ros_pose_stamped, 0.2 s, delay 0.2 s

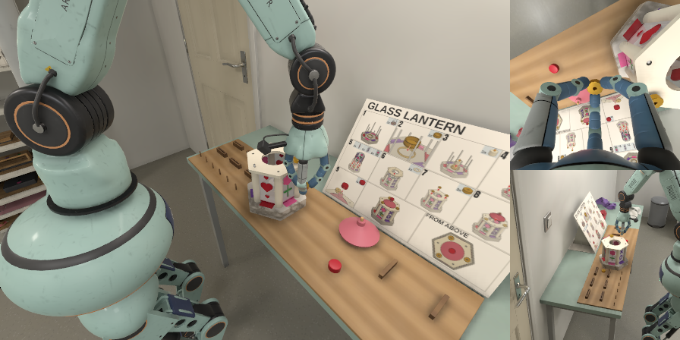R 348 -236 161, 0 0 -100, 79 61 0, 19, tips 0 -18 146, 15 9 146, -15 8 146. Base. Camera 28 -536 513, 44 69 -58, 81 -58 -7
pose: {position: {x: 0.3476, y: -0.2363, z: 0.1611}, orientation: {x: 0.443, y: 0.897, z: -0.001, w: 0.002}}
gripper: {position: 0.0192}
thumb: {thumb_x: 0.0000, thumb_y: -0.0183, thumb_z: 0.1463}
index: {index_x: 0.0155, index_y: 0.0085, index_z: 0.1461}
middle: {middle_x: -0.0146, middle_y: 0.0083, middle_z: 0.1461}
base: {forward: 0.0000, left: 0.0000, turn_left: 0.000}

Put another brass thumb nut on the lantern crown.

pose: {position: {x: 0.3296, y: -0.1759, z: 0.2072}, orientation: {x: 0.051, y: 0.999, z: -0.001, w: -0.002}}
gripper: {position: 0.0041}
thumb: {thumb_x: 0.0000, thumb_y: -0.0133, thumb_z: 0.1444}
index: {index_x: 0.0074, index_y: 0.0045, index_z: 0.1430}
middle: {middle_x: -0.0077, middle_y: 0.0053, middle_z: 0.1431}
